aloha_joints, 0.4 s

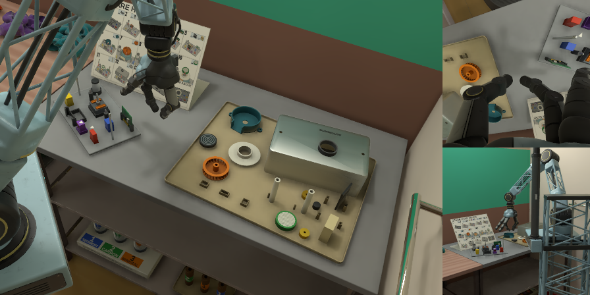R joints 0 31 43 118 -32 45 -49, 516 313 1010, -2 -3 -100, -37 93 -2, 14, tips 0 -19 176, 30 119 162, 0 17 178, -30 125 157. Torso joints 551. Base. Camera 196 -561 1823, 37 59 -72, 89 -44 9
[0.005, 0.546, 0.756, 2.061, -0.552, 0.777, -0.848, 0.09, 0.000, -0.019, 0.176, 0.030, 0.119, 0.162, 0.000, 0.017, 0.178, -0.030, 0.125, 0.157, 0.551, 0.000, 0.000, 0.000]

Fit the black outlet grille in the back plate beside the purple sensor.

[0.010, 0.546, 0.660, 2.009, -0.505, 0.781, -0.679, 0.09, 0.000, -0.020, 0.176, 0.030, 0.125, 0.156, 0.000, 0.018, 0.178, -0.030, 0.124, 0.158, 0.551, 0.000, 0.000, 0.000]
